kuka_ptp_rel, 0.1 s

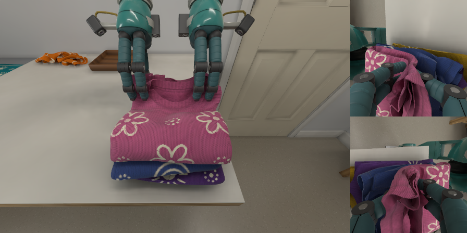R joints 99 28 -104 67 -45 88 47, 396 -52 909, -57 0 -82, -82 0 57, 4, tips 0 -10 144, 12 12 147, -12 11 146. L joints 99 31 -104 69 -46 87 46, 400 70 907, -56 0 -83, 83 0 -56, 4, tips 0 10 143, 12 -11 146, -12 -12 146. Torso joints 489. Base. Head 0 45. Camera 189 0 1049, 71 0 -71, 0 -100 0

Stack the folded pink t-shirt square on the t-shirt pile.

R: PTP_REL {A1 0.05, A2 0.09, A3 0.01, A4 0.23, A5 0.01, A6 -0.08, A7 0.11}
R: GRIP(17.6)
R: SET_index({index_x 0.0, index_y -1.4, index_z 0.2})
R: SET_middle({middle_x 0.0, middle_y -1.6, middle_z 0.0})
L: PTP_REL {A1 0.11, A2 0.08, A3 0.04, A4 0.05, A5 0.04, A6 0.10, A7 0.02}
L: GRIP(18.8)
